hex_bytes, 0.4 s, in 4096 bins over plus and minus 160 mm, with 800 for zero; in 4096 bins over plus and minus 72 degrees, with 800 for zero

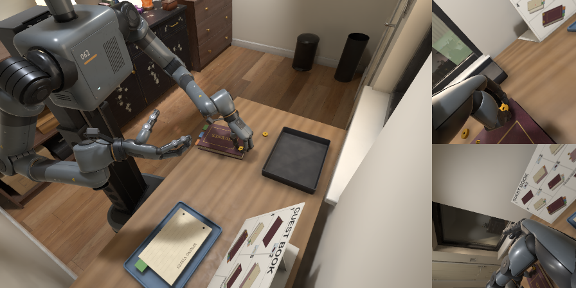R -146 449 484, 65 -21 73, 74 38 -55, 96, tips 17 -13 122, 29 106 123, 6 107 125, -18 107 121. L 64 764 678, -2 100 -1, -80 -1 60, 13, tips 16 -33 122, 25 -62 124, 6 -65 124, -14 -43 56. Camera 812, -4 73 68, 100 5 0

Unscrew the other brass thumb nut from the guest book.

8008008008008008000008008008008008008008008008008008008008167F88057F381D362FF9800800800800800800800800800800800800
